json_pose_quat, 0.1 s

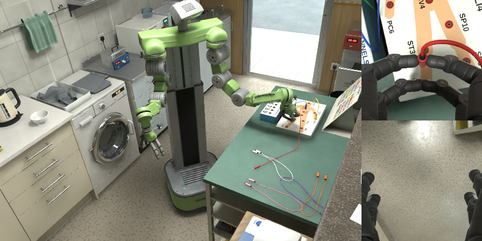R 397 -342 911, -2 3 -100, 87 48 0, 126, tips 18 -74 147, 18 74 147, -18 74 147, -18 -74 147. L 395 548 895, -28 38 -88, 90 44 -9, 6, tips 19 11 130, 18 -11 130, -18 -5 129, -18 5 129. Base. Camera 1850 -468 2111, -80 17 -57, 27 96 -9
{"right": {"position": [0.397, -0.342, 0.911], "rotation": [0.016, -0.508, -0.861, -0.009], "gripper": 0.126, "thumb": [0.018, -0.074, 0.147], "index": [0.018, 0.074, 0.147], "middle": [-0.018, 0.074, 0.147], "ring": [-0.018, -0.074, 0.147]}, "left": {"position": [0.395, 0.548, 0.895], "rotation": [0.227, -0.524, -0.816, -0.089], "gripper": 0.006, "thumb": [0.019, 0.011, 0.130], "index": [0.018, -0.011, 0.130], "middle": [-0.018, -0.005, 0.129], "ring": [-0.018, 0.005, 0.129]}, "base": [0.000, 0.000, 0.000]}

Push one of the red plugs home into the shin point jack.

{"left": {"position": [0.384, 0.575, 0.888], "rotation": [0.279, -0.496, -0.808, -0.153], "gripper": 0.000, "thumb": [0.019, 0.001, 0.124], "index": [0.018, 0.005, 0.120], "middle": [-0.018, 0.007, 0.120], "ring": [-0.018, -0.007, 0.121]}}
